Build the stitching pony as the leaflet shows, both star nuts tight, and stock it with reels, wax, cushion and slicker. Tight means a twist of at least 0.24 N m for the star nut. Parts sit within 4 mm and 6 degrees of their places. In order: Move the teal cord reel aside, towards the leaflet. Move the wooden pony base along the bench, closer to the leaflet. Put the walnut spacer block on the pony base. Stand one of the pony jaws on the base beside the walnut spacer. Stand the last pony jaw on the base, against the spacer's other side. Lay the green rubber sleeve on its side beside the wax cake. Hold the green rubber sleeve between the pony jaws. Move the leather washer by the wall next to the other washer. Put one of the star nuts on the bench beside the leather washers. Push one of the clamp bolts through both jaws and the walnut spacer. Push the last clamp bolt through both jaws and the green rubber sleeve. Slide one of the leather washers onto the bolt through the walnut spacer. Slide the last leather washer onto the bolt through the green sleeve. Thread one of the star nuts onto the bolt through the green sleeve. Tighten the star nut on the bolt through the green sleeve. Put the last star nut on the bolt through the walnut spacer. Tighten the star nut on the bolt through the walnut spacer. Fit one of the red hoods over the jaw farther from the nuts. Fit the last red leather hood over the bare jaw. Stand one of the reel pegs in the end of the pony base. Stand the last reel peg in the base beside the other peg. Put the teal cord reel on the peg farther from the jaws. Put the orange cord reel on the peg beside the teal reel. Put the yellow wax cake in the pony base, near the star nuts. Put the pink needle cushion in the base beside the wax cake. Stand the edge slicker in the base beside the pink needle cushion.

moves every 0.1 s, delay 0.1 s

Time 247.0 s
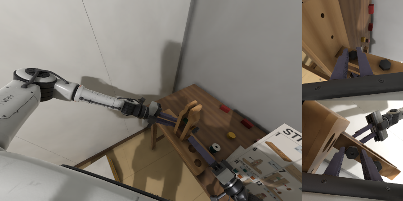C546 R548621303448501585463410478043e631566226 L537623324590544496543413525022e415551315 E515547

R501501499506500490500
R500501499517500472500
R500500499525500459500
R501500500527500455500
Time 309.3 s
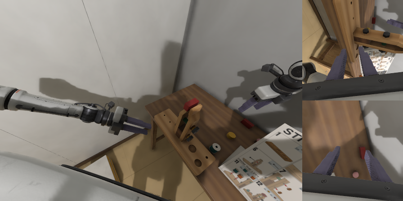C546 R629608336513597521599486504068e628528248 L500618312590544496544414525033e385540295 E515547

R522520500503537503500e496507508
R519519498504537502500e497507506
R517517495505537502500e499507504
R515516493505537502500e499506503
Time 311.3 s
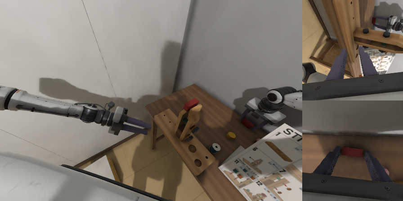C546 R646638332523597510541500409068e623542257 L500618312590544496544414525033e385540295 E515547

R500501500
hold
hold
R499500500500500499460
R499500500500500499460
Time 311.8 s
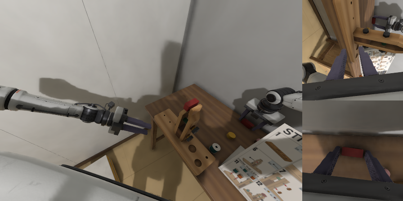C546 R646639332524597510541500409068e622542257 L500618312590544495544413525033e385540295 E515547

R500500500500500500460
R501500500500500500460
R501500500500500500490
R500500500500500500490
R500499500500500500490
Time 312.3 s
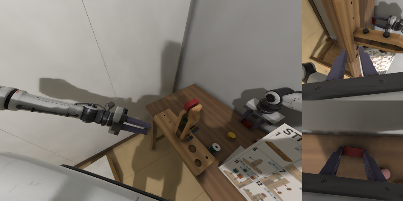C546 R646639332524597510542500409053e622542257 L500618312590544495544413525033e385540295 E515547

R500495500
R499487499
R491475499500497501500
R480465499499493501500e506478491
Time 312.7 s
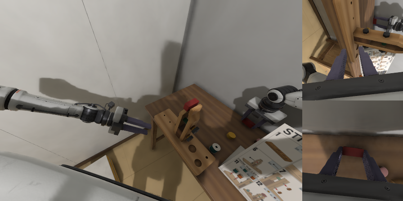C546 R645635332524597511542500409053e623541256 L500618312590544495544414525033e385540295 E515547

R467461498498489501500e505476491
R457461497498486502500e504478492
R454461496497485502500e502478492
R453460496497484502500e500480495
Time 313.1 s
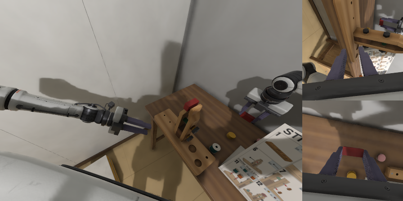C546 R630618331520597513558499418053e626531252 L500618312590544495544413525033e386540295 E515547

R452461496498484502500e498481498
R452461496498483502500e496481500
R453460496498482502500
R453460495498481502500
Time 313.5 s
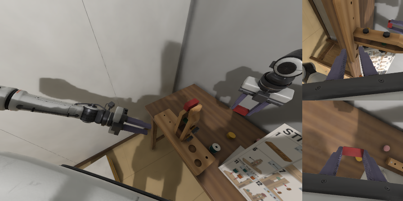C546 R609600329515598515577498436053e625522250 L500618312590544495544413525033e386540296 E515547

R454459495498480502500
R454459494499479501500
R454459493499477501500e491480503
R454459493500475502500e490480503
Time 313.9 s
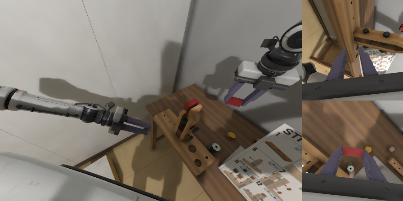C546 R589582327508598517593499463053e623515250 L500618312590544495544413525033e385540295 E515547

R452463491500473502500
R449469489501472501500
R445478487502470501500
R442488486503469501500e488492510
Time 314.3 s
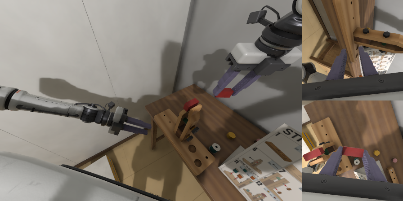C546 R567566322499598520600500504053e618508253 L500618312590544495544414525033e385540295 E515547

R444499485503469501500
R450505485503472501500
R465507489502481501500
R481506494501490501500
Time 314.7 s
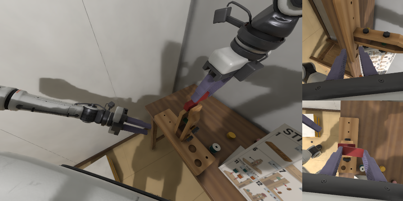C546 R544566316489597522588499547053e613506258 L500618312590544495544414525033e386540295 E515547

R493504497
hold
R500499500500500500500
hold
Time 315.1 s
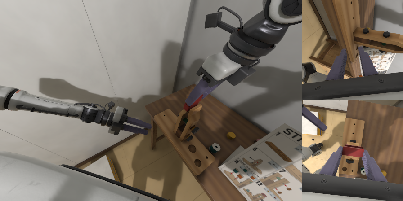C546 R541567315487597522586500551053e612507259 L500618312590544495544413525033e385540295 E515547

hold
R502500499500500501500
R503500498499500503500
R504500497498500504500
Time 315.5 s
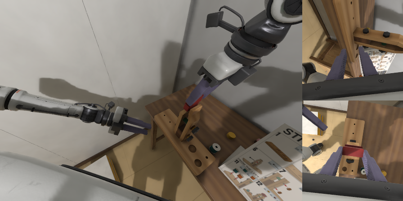C546 R541567314486597522586501552053e613507259 L500618312590544495544413525033e386540295 E515547

R504500497498500503500
R504501497498500503500
R503501496498501503500
R504500496498501503500
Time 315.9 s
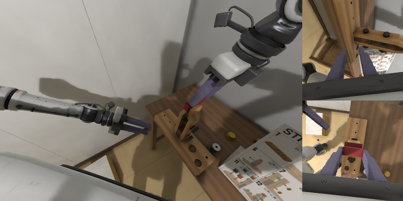C546 R543567313481596519586507551053e616509257 L500618312590544495544413525033e386540295 E515547

R504500497498500503500
R503501498498500503500
R503502498498500502500
R502504498
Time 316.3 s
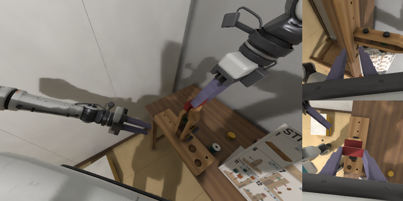C546 R544567312477596516585512551053e618511255 L500618312590544495544414525033e385540295 E515547

R500505499
R500505500
R500505500
R500504500
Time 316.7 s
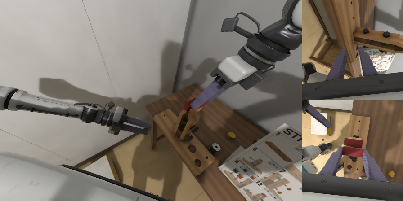C546 R544570311477596515585513551053e619513255 L500618312590544495544413525033e386540295 E515547

R499502499e500496498
R498501499e501497498
R498499499501500500500
R498501499502500498500
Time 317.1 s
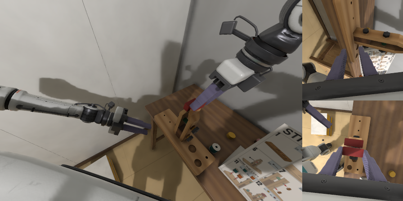C546 R544571311477596516585512551053e619512255 L500618312590544496544413525033e386540296 E515547

R499501499503500496500
R499501499503500494500
R499502499503500494500
R499503500503500495500
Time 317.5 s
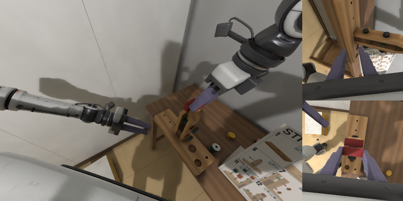C546 R543571310483597520586504551053e618510255 L500618312590544495544413525033e385540296 E515547

R500504500502500497500
R500505500501500498500
R500505500
R500505500
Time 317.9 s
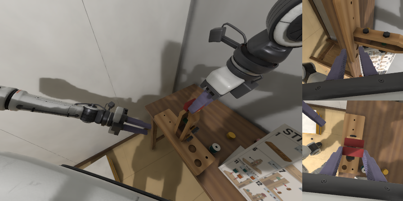C546 R543573310488597523586499551053e616509257 L500618312590544495544414525033e385540295 E515547

R501506500
R501506500
R500505500
R500504500
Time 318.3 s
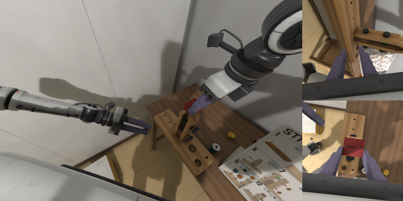C546 R544575311488597522586499551053e616510257 L500618312590544495544414525033e385540295 E515547

R500504500
R500503500
R500503500
hold
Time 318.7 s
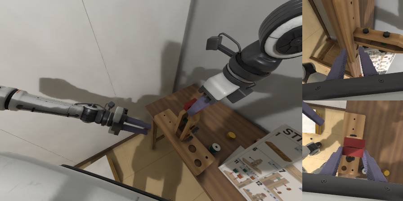C546 R544577311488597523586499551053e617511257 L500618312590544496544413525033e385540296 E515547

hold
R500500500500500500500
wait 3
R500500500500500500510
R500500500500500500509
hold
hold
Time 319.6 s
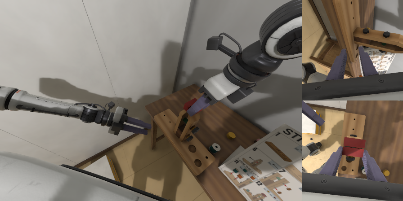C546 R544577311487597523586499551053e617511257 L500618312590544495544414525033e385540295 E515547

hold
hold
R500498500
R501492498
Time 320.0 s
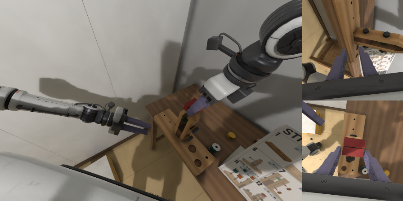C546 R544577311488597523586499551062e617511257 L500618312590544495544413525033e385540295 E515547

R507485495499501500500
R521477490498506501500
R536476486496512502500
R550486484493517504500
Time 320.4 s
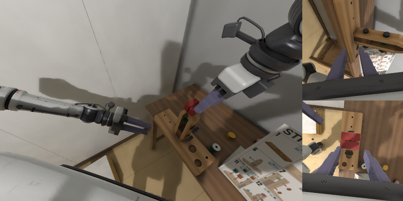C546 R550569307488597522589501545062e619510253 L500618312590544495544413525033e386540295 E515547

R559494485491520505500e524512461
R563497485491521505500e521513460
R563498485491522504500e516512464
R563501486489524503500
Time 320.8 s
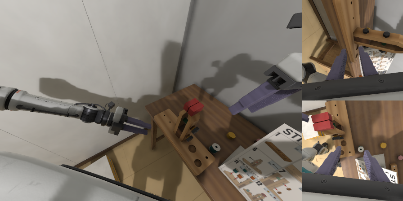C546 R576566301485598514598512516062e630515235 L500618312590544495544413525033e385540295 E515547

R564503488489525502500
R565506490489526502500
R565508492488527502500
R564510493487528501500
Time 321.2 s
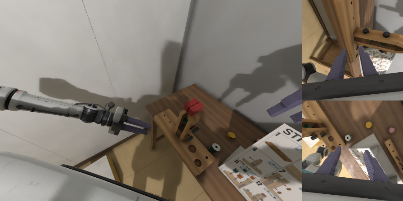C546 R604567296483599504595517476062e634521224 L500618312590544496544413525033e385540296 E515547

R563513492487528500500e500501501
R561519490487527499500
R557525485489525499500
R550534479490521499500
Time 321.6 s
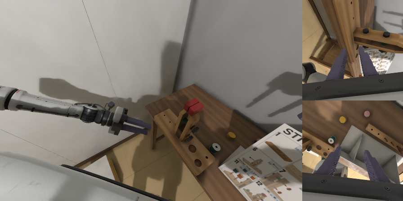C546 R630573292480598492577510437062e635523224 L500618312590544496544413525033e386540295 E515547

R542541473492517499500
R532547469494513498500
R524550467496509498500
R520550467497507499500
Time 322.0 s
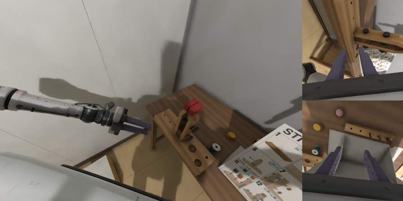C546 R647592279478597486560502420062e636529219 L500618312590544496544414525033e385540295 E515547

R518549468497506499500e501511481
R514546474497504499500e500507487
R510537483499503499500
R505526491
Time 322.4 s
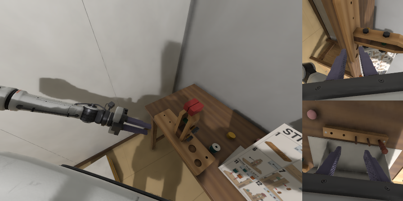C546 R654613267477596484553498415062e637535211 L500618312590544496544413525033e385540296 E515547

R501515498
R500506500
hold
R500500500
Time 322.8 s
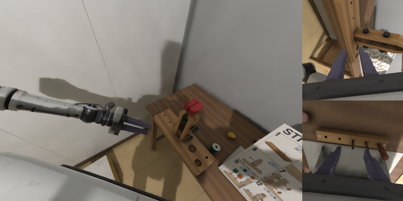C546 R655619265478596484552498415062e637536211 L500618312590544496544414525033e386540295 E515547

hold
R500500500499500500464
hold
R500500500500500500500
hold
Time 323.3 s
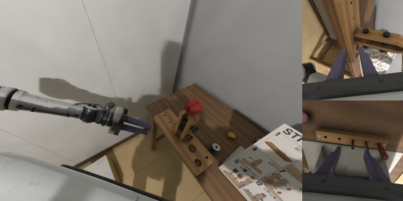C546 R655619265478596483552497415062e637536211 L500618312590544495544414525033e385540295 E515547

hold
hold
R500501501
R500504501
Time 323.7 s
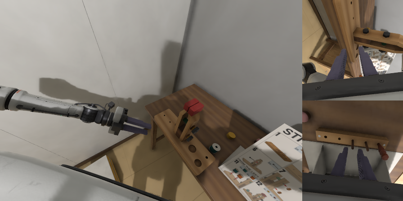C546 R655619265478596484552497415026e637536211 L500618312590544495544413525033e385540295 E515547

R501510500
R501517500500500501500
R500520501
R500516501
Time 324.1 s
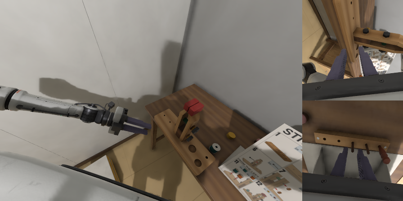C546 R655623265477596483552498415026e637537213 L500618312590544496544413525033e386540296 E515547

R500510500
hold
hold
hold
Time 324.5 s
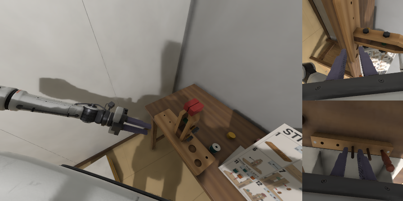C546 R655628266477596483552498415026e637538214 L500618312590544496544413525033e385540295 E515547

R500500500501500500474
hold
hold
hold
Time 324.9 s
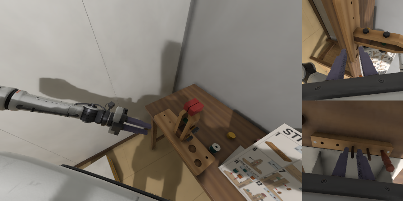C546 R655628266477596484552499415011e637538214 L500618312590544496544413525033e385540296 E515547

hold
hold
R500498500
R500492500
R500483500
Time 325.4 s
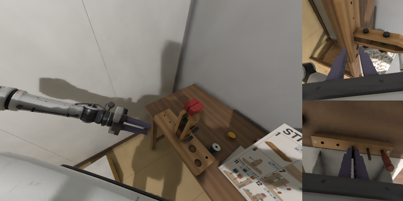C546 R655628266477596484552499415007e637538213 L500618312590544495544414525033e385540295 E515547

R499472501499500500500
R494468508499501500500
R482471524499502500500
R470478538499503500500e498489522
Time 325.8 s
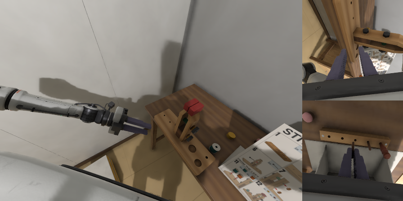C546 R653616269477596485551498414007e637537212 L500618312590544496544413525033e385540296 E515547

R464484546500505500500e497487529
R462487549501505500500
R461489549501505500500
R460490548501505500500
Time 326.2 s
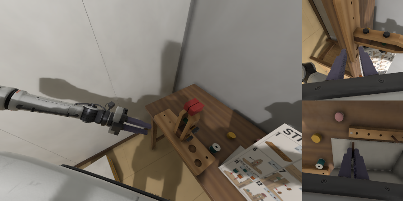C546 R637608289477596486546498411007e636532224 L500618312590544495544414525033e386540296 E515547

R458491547501505500500
R456493546501505500500
R453496543501505500500e484493538
R451498540501505500500
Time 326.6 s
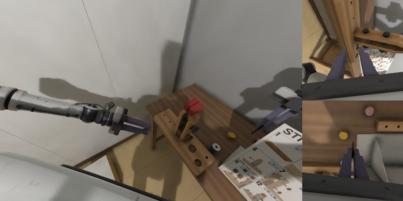C546 R618605309476596488539498408007e631530241 L500618312590544496544414525033e385540295 E515547

R449500537501504500500
R447503534501504500500
R446504533501505500500e476498533
R446504533501505500500
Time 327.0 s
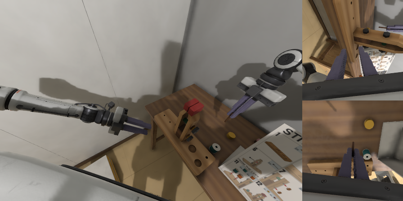C546 R594606325476597490532498405007e622529257 L500618312590544496544414525033e385540295 E515547

R446504533501504500500
R445506532501504500500
R445505531501505500500e463504530
R443505527501506500500e462504527
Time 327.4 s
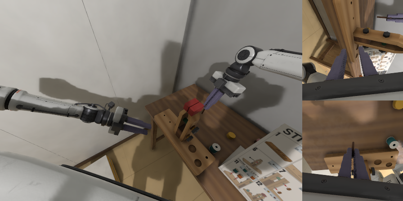C546 R570608340476597491526498403007e608530272 L500618312590544496544414525033e385540295 E515547

R441507522501507500500e463504522
R440509514501508500500e468503516
R439509505502509501500e475500512
R442511498502509501500
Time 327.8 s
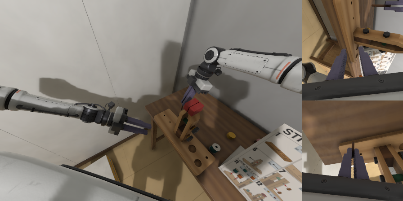C546 R544611348475597495515498401007e591532283 L500618312590544496544414525033e386540295 E515547

R449515494501509501500
R461517494500507501500
R480516496
R495512499500501500500
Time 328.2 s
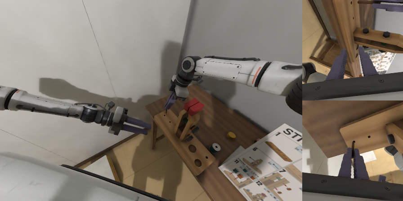C546 R524618345474597498503499400007e583533286 L500618312590544495544413525033e386540295 E515547

R501506500
R501502500
hold
hold
hold
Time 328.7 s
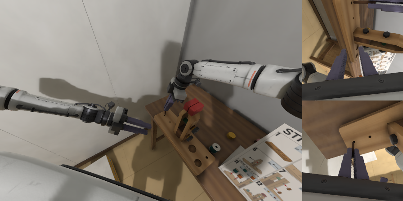C546 R523620345474597499503499400007e582535286 L500618312590544496544413525033e385540295 E515547

R500501500
R499502499500500501500
R499503499
R499504499
R499505499
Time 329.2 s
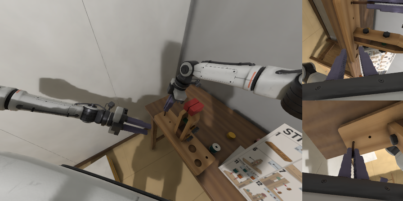C546 R523621345473596499503499400007e582535286 L500618312590544495544414525033e385540295 E515547

R499505499
R500504500
R501505500
R500505500
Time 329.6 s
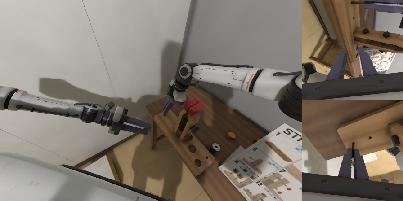C546 R523623345473596498503499400007e582537286 L500618312590544496544413525033e385540295 E515547

R500505500
R500505500
R500505500
R500505500
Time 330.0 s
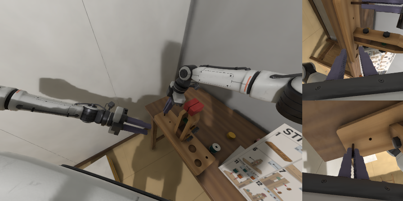C546 R523625345473596498503499400007e582538286 L500618312590544495544414525033e385540295 E515547

R500504500
R500503500
hold
hold
R500501501500500501520
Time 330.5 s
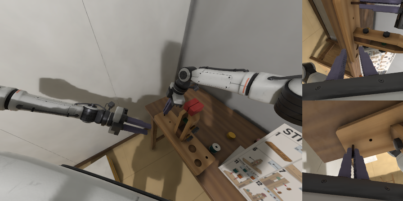C546 R523627345473596499503499400007e581539287 L500618312590544496544413525033e385540296 E515547

hold
hold
R500501500
hold
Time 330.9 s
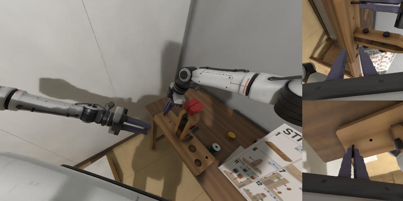C546 R523627345472596498503499400007e582539287 L500618312590544496544413525033e385540296 E515547

hold
R501498500
R503491500e502491499
R507481499500499499500
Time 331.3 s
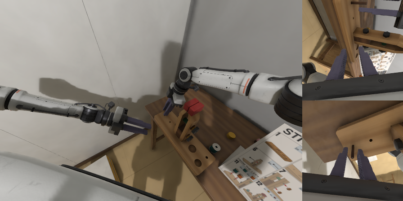C546 R523627345473596499503499400027e582539286 L500618312590544495544414525033e385540295 E515547

R515471497500496499500
R527467492500489499500
R543471486500480499500
R553477480499474499500e531488484
